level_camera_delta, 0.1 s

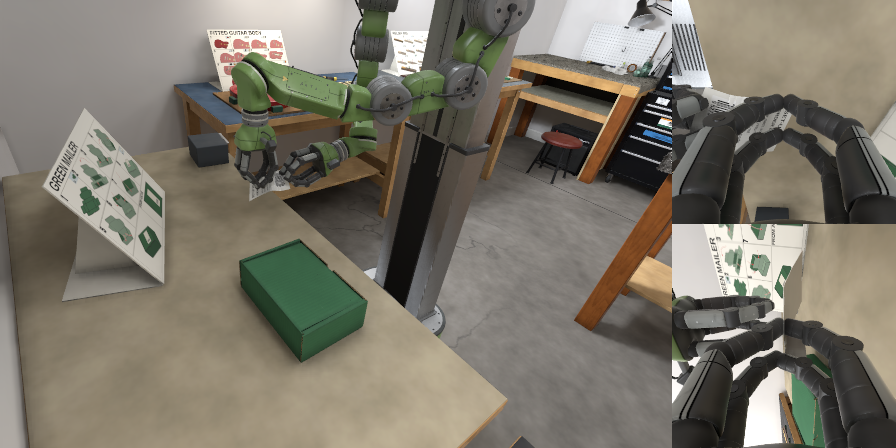R -86 458 893, -80 27 -54, 23 96 15, 0, tips 19 -4 145, 18 5 145, -18 -1 143, -18 -8 148. L -157 453 846, 0 100 0, -83 0 -56, 0, tips 19 6 146, 18 -7 146, -18 -7 146, -18 6 146. Base. Camera 611, 5 56 83, 100 -9 0

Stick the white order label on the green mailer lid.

R500500501500500500500t500528481i499460468m500465470r500546461 L500500501500500500500t500498499i500504498m500505498r500498499 B522557511
